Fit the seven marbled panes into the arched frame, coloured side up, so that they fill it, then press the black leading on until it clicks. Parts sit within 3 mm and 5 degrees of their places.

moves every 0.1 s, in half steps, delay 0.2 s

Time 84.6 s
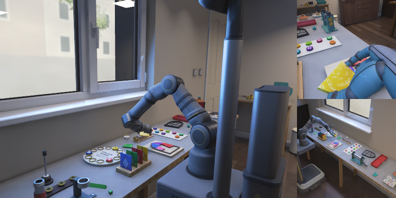C509 R500600564497571570600501504038t513506605i513575606m505537553e529522498

R578532507447566515500e537546564
R576534503448564521500
R571534500452558523500
R563534499458550524500
R550534501469538520500
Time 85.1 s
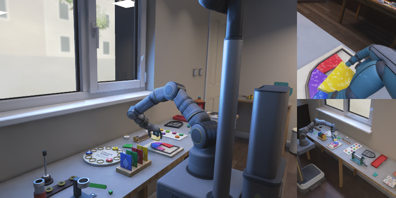C509 R517607565517592536590500457038t513506605i513575606m505537553e536531510

R540534504478526515500
R526528504487516508500
R514516504493508505500
hold
hold
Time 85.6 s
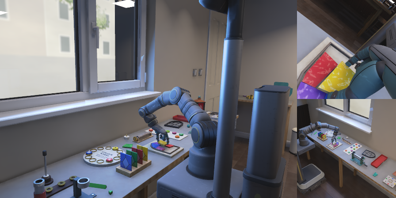C509 R526614565511598514578500437038t513506605i513574606m505537553e541537516

hold
R501508496
R503514492502500498500t501509500i500490500
R503516492t500503500i500497500
Rt500499500i500501500
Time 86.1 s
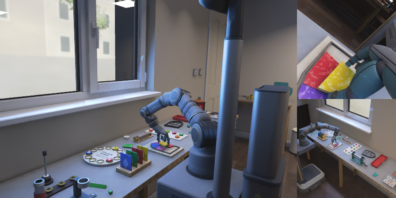C509 R526615565511599513577500437038t513506605i513575606m505537553e541537516

R500504500t500499500
Rt500498500i500502500
Rt500498500i500502500
R500500500t500496500i500504500
Rt500495500m500500502
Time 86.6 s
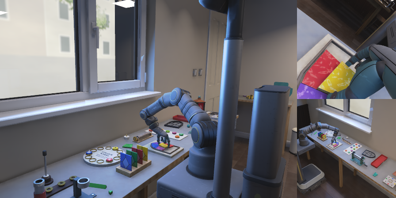C509 R526617564511598514577500437041t513504605i513577606m505537553e541537516

Ri500501500m500500505
Ri500501500m500499506
Rt500499500m500499506
R500490500
R500472500m500500503
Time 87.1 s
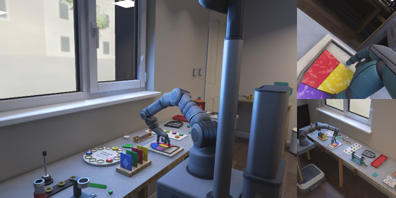C509 R526617564511598514577500437048t513498605i513581606m505537558e541537516

R495466495502500502500
R484472484505500507500
R473486474508500511500
R466494469512500514500
R471502474510500512500
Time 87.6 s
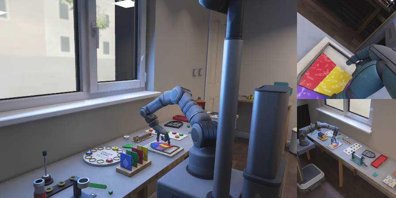C509 R525613563509598516577503437049t513498605i513581606m505536562e542532514

R482510483
R491514493
R498514498
R500510500
R500506500
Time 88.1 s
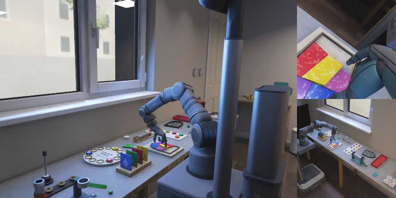C509 R520614559504598521577511437049t513498605i513581606m505536562e543529512

hold
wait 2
R500500502
R499500504
R499500506
R499500508
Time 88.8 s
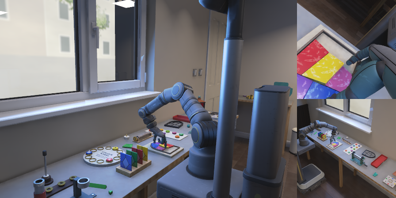C509 R520615559503598521577511437049t513498605i513581606m505536562e543530513

R499500508
R499500508
R499498508
hold
hold
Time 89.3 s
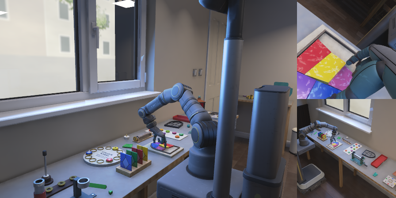C509 R520615560503598521577511437049t513498605i513581606m505536562e542531513

hold
R500490498
R502482498
R504474503497500495500
R505476509493500491500
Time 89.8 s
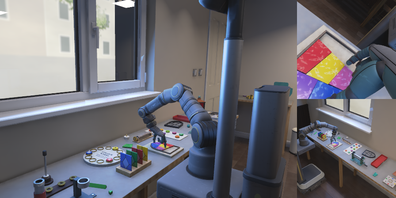C509 R520614561503598521577511437049t513498605i513581606m505536562e542531513

R506490513490500488500
R506504515488500486500
hold
R503506507
hold
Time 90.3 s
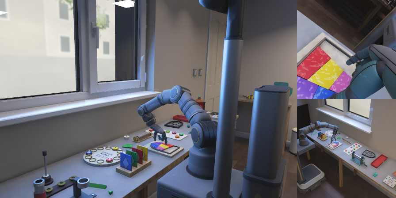C509 R521612563511598515577501437049t513498605i513581606m505536562e540535515

R502500500
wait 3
R494474501502498498500
R486450502507492495500t500502500i500498500
R472434500520476487500t500504500i500496500
R462438499533460479500t500501500i500499500
